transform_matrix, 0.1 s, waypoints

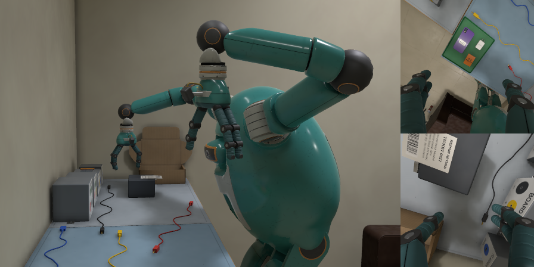R 442 -582 873, -1 0 -100, 93 36 -1, 89, tips 0 -53 147, 12 53 148, -12 53 148. L 266 471 1091, 0 0 -100, 50 -87 0, 126, tips 0 75 145, 12 -74 147, -12 -74 147. Base. Camera 450 1436 1224, -16 -98 -10, -99 16 1
right matrix: -0.360 0.933 -0.007 0.442 0.933 0.360 0.003 -0.582 0.005 -0.005 -1.000 0.873; gripper: 0.089; thumb: 0.000 -0.053 0.147; index: 0.012 0.053 0.148; middle: -0.012 0.053 0.148
left matrix: 0.866 0.500 0.004 0.266 0.500 -0.866 -0.003 0.471 0.002 0.004 -1.000 1.091; gripper: 0.126; thumb: 0.000 0.075 0.145; index: 0.012 -0.074 0.147; middle: -0.012 -0.074 0.147
base: 0.000 0.000 0.000

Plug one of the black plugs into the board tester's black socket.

right matrix: -0.097 0.995 -0.005 0.455 0.995 0.097 -0.004 -0.600 -0.004 -0.005 -1.000 0.863; gripper: 0.102; thumb: 0.000 -0.060 0.146; index: 0.012 0.059 0.147; middle: -0.012 0.059 0.147
left matrix: 0.869 0.495 -0.003 0.265 0.495 -0.869 -0.002 0.472 -0.003 0.000 -1.000 1.092
